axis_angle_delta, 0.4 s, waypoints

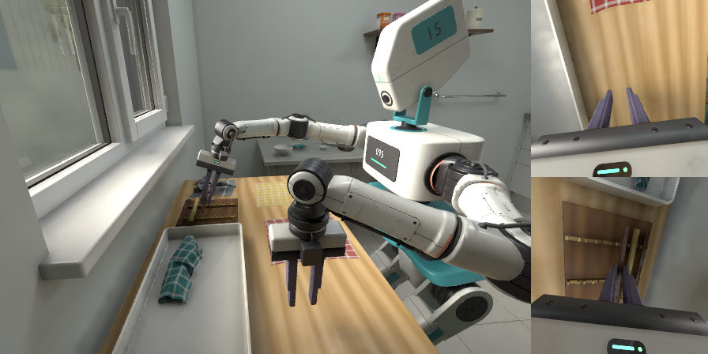R 703 -138 67, 34 0 -94, 94 2 34, 12. L 457 363 66, 0 -10 -99, -100 -1 0, 31. Base. Camera 561 803 485, -7 -94 -34, -100 8 -1

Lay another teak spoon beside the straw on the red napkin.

right position: -14.7 4.3 1.4; rotation: 0.00 1.00 0.00 9.0; gripper: 0.9
left position: 0.0 0.0 0.0
base: 0.0 0.0 0.0
